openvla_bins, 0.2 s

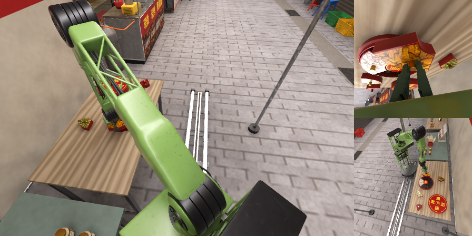R -434 31 1145, -30 27 92, -80 45 -40, 17. Base. Camera 1782, 0 -66 -75

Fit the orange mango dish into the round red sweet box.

123 117 137 128 112 109 1 128 128 128
